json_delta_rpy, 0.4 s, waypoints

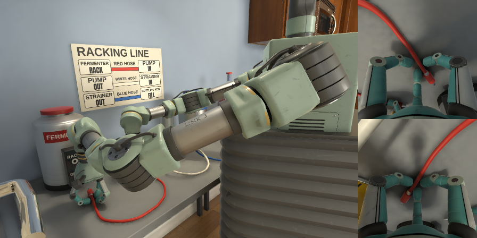R 565 5 2, 0 1 -100, 12 99 0, 17, tips 0 -19 130, 13 8 129, -13 7 129. L 610 194 2, 0 0 -100, 63 78 0, 22, tips 0 21 131, 15 -9 130, -16 -9 130. Base. Camera 140 642 410, 33 -91 -24, -94 -33 -4

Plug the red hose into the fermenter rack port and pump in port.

{"right": {"position": {"x": 0.1, "y": -0.1, "z": -5.3}, "rotation": {"roll": -0.3, "pitch": -0.1, "yaw": -0.6}, "grip": 0.20, "thumb": {"thumb_x": 0.0, "thumb_y": -3.0, "thumb_z": 3.0}, "index": {"index_x": 6.5, "index_y": 3.1, "index_z": 4.3}, "middle": {"middle_x": -6.4, "middle_y": 4.2, "middle_z": 4.2}}, "left": {"position": {"x": -0.1, "y": -0.2, "z": -4.6}, "rotation": {"roll": 0.0, "pitch": -0.2, "yaw": 0.0}, "grip": 0.20, "thumb": {"thumb_x": 0.0, "thumb_y": 0.4, "thumb_z": 1.4}, "index": {"index_x": 3.9, "index_y": -2.3, "index_z": 2.5}, "middle": {"middle_x": -3.0, "middle_y": -2.2, "middle_z": 2.4}}, "base": {"forward": 0.0, "left": 0.1, "turn_left": 0.0}}
